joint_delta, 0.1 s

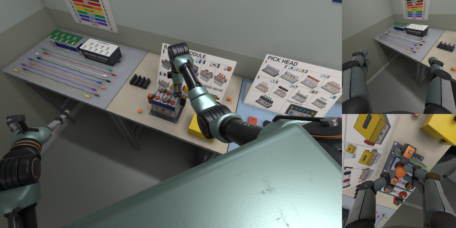R joints 34 3 69 2 -103 -166, 592 -258 166, 0 0 -100, -97 26 0, 15, tips 0 -15 145, 12 17 146, -12 16 146. L joints -13 17 136 0 -55 92, 530 283 348, 93 4 -37, -5 -97 -25, 126, tips 0 75 145, 12 -74 147, -12 -74 147. Torso joints 935. Base. Camera 116 -26 800, 47 -20 -86, -39 -92 0

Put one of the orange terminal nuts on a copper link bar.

R499500494500507500486t500509497i500492497m500493498 B500500500
